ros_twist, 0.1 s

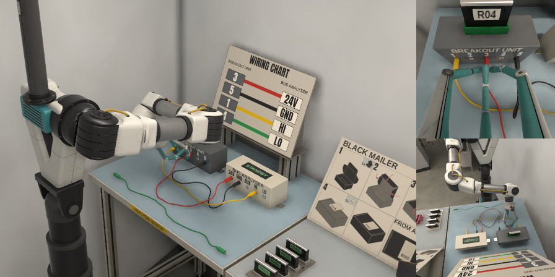R 585 128 893, 63 -1 -78, -40 -86 -31, 23, tips 0 -15 199, 13 9 200, 20 -11 176. Camera -711 -1419 2122, 59 64 -49, 74 -67 1

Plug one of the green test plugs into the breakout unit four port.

twist: {linear: {x: -0.036, y: 0.007, z: 0.070}, angular: {x: 0.01, y: 0.01, z: 0.09}}
gripper: {position: 0.023}
thumb: {thumb_x: 0.000, thumb_y: 0.000, thumb_z: 0.000}
index: {index_x: 0.000, index_y: 0.000, index_z: 0.000}
middle: {middle_x: 0.000, middle_y: 0.000, middle_z: 0.000}
